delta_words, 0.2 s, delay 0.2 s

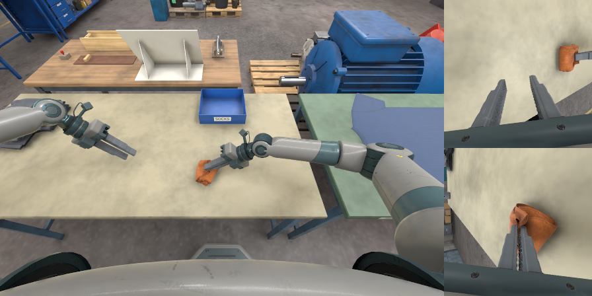R -59 655 364, -79 62 0, 62 79 0, 4. L -370 574 379, 53 85 0, 85 -53 0, 44. Base. Head 0 54. Camera 704, 0 81 58, 100 0 0

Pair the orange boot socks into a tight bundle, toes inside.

R right 4 down 5 near 1 tipleft 2 close 4 L right 0
